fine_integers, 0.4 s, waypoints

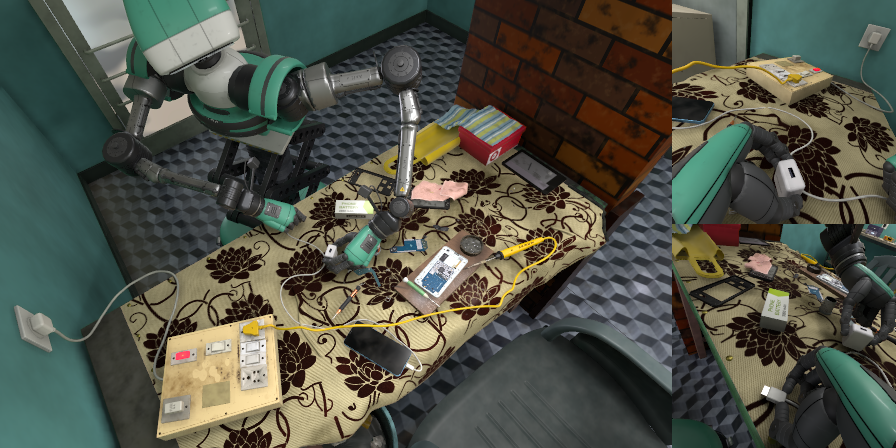R 258 278 0, -36 -5 -93, -12 99 0, 4, tips 18 33 106, 18 59 108, 7 45 63, -10 42 56, -22 42 51. L 336 447 33, 10 -73 -67, -99 -13 0, 34, tips 15 -20 124, 24 -69 125, 6 -69 125, -10 -42 56, -22 -41 51. Camera 799 755 937, -50 -30 -81, -44 90 -7
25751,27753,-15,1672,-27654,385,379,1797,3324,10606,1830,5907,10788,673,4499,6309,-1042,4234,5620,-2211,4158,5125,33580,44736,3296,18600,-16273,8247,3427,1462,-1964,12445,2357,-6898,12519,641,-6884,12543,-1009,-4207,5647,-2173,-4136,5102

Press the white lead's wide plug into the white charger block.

25743,28045,3041,2668,-28592,-297,0,1816,3719,10415,1925,5243,10444,673,4498,6232,-1061,4254,5603,-2118,4078,5136,31860,43622,5262,17721,-17004,7847,1858,1666,-4394,11847,2260,-5683,12212,620,-5714,12070,-1005,-4299,5611,-2175,-4185,5159
